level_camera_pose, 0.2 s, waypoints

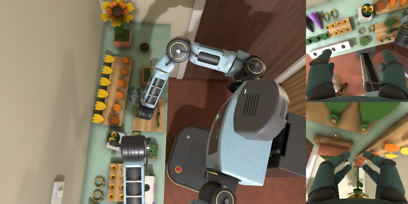R -71 1201 436, -16 70 69, -97 3 -26, 28, tips 19 -22 131, 19 22 131, -19 22 131, -19 -22 131. L -52 947 92, 0 100 0, 33 0 94, 112, tips 19 66 131, 19 -66 131, -19 -66 131, -19 66 131. Base. Camera 1284, 0 95 30, 100 0 0
R482800359484570569403503474028t500500500i500500500m500500500r500500500 L487737273500600500533500594112t500500500i500500500m500500500r500500500 B500500500

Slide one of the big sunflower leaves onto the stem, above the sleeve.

R481804351484569570403503474029t500499500
